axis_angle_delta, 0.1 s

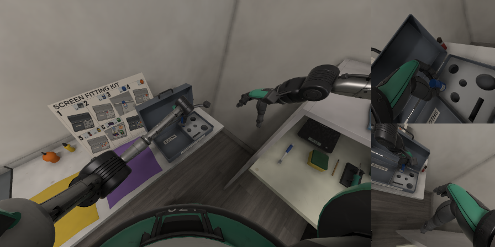R 423 -270 253, 0 0 -100, 95 30 0, 96, tips 15 -12 123, 21 106 124, 4 106 125, -13 107 122, -28 104 102. L 566 -17 81, 1 1 -100, -99 -14 -1, 26, tips 15 -25 124, 25 -64 125, 7 -67 125, -10 -43 56, -22 -42 51. Base. Camera 93 -4 603, 64 -3 -77, -5 -100 0

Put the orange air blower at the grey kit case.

right position: 0.0 0.0 0.0
left position: 0.0 0.0 0.0; gripper: 2.7; thumb: 0.0 0.0 0.0; index: -0.1 -0.3 0.0; middle: 0.0 -0.1 0.0; ring: 0.0 0.1 0.4; little: 0.0 0.1 0.3
